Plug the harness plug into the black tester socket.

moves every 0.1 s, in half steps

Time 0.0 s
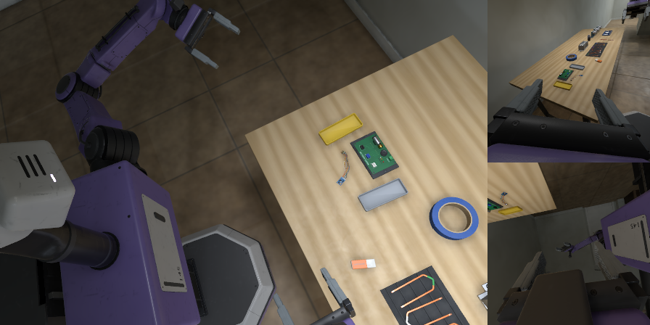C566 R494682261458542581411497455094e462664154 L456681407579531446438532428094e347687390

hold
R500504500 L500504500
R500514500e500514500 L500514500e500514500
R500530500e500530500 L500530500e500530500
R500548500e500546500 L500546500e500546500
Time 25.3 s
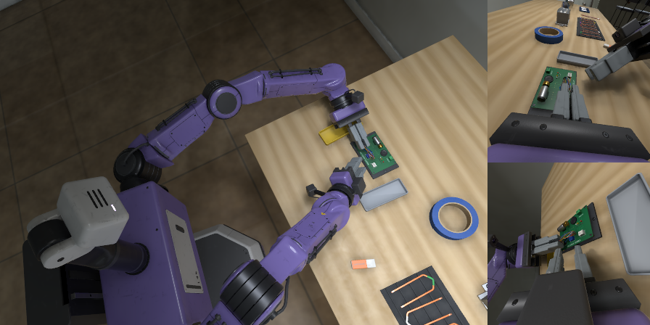C566 R540743345547547575532570436024e474660257 L545746358538542417409501459007e449696379

hold
hold
L498508499
L498504499
L498500499
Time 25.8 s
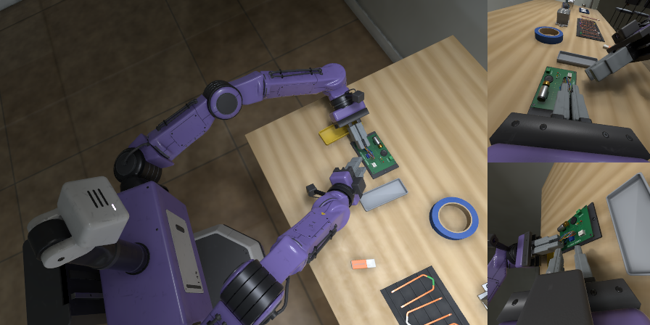C566 R540743345547547575532570436024e474660257 L545746358537542417409500459007e449696379

L498496499
hold
hold
L498498499
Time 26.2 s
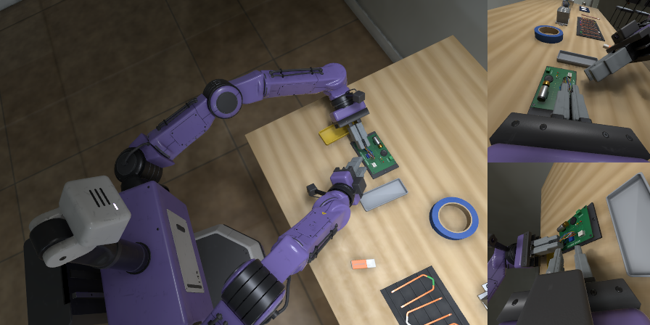C566 R540743345547547575532570436024e473660257 L545746358537543417409500459007e449695379

L498502499
L498506499
L498508499
L498510499
hold
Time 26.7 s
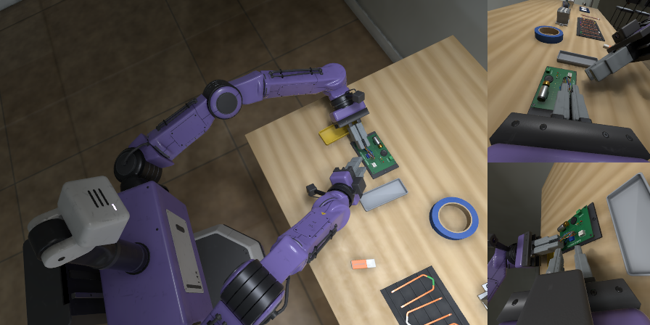C566 R540743345547547575532570436024e473660257 L545746358537542417409501459007e449696379

hold
L498504499
L498500499500502503515
hold
hold
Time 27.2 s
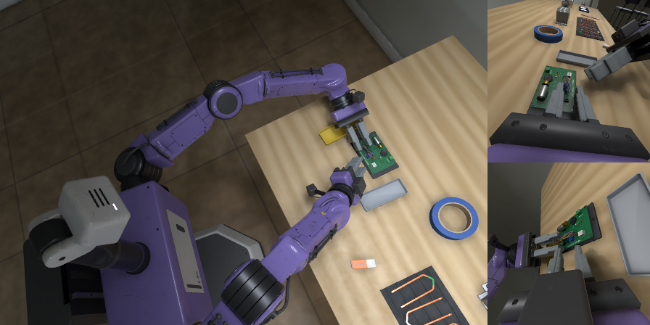C566 R540743345547547575532570436024e474660257 L545746358537542417409500460022e449696379

L500496500500500500500
R500496497 L499498502500500500504
R498488489 L497494508
R495474476 L494488515
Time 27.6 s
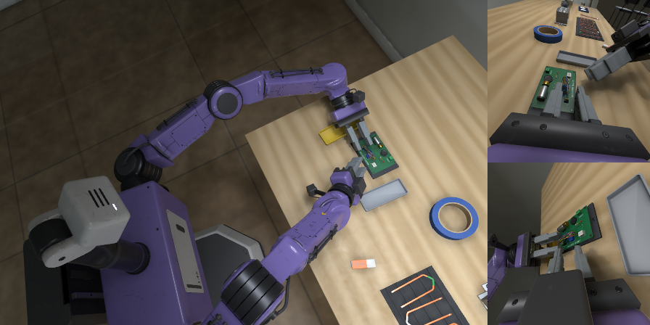C566 R540743344547547575532570436024e473660257 L545745358536542417409500460026e449696379

R492454457 L488476526
R489438440 L481464536
R491426420 L476450547
R495420408 L471438553
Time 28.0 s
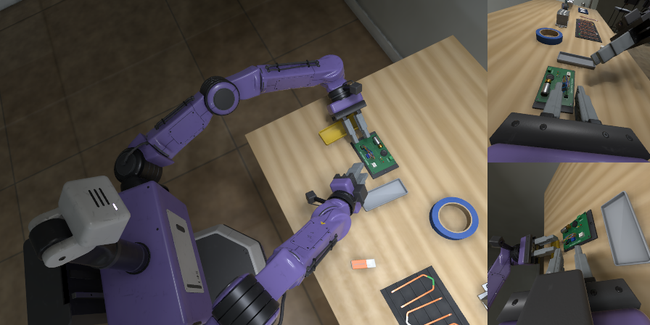C566 R539734336547547575532570436024e471652249 L543741363537542417409500460026e447693381

R499418398 L469430554
R503420396 L469426549
R505430405e500468367 L472430542
R505444417e505484377 L477442532
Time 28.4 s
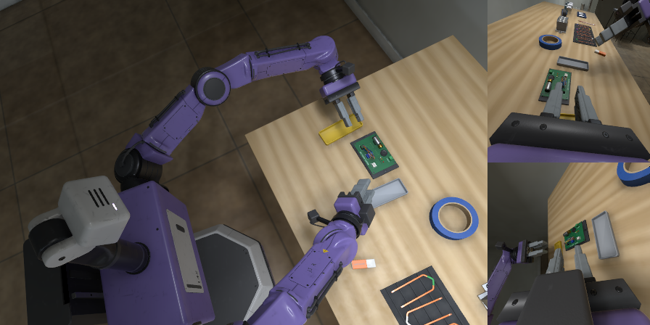C566 R539722320547547575532570436024e470643230 L538729371537542417409500459026e442687385

R506460437e506494403 L481456523
R507472456e503500431 L488470516
R503484475e502502460 L493482510
Re501502481
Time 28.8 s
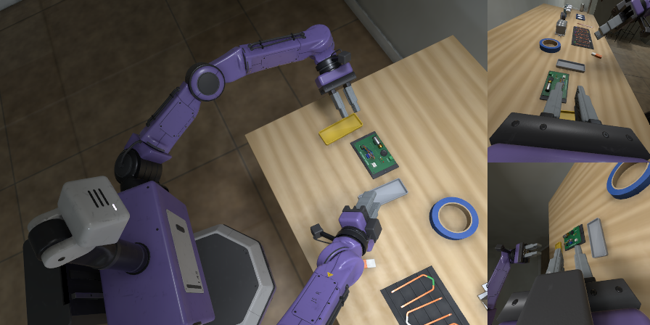C566 R540716311547547575532570436024e470643217 L535723374536542417409500460026e440684386

hold
hold
hold
hold
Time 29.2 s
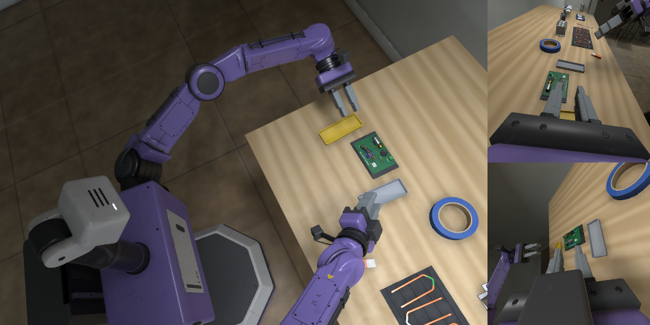C566 R540716311547547575532570436024e470643216 L535723375536542417409500460026e440684386

hold
hold
hold
hold
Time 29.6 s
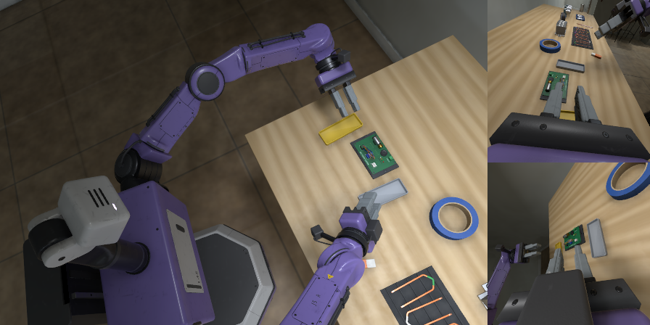C566 R540716311547547575532570436024e470643216 L535723375536542417409500460026e440684386

done
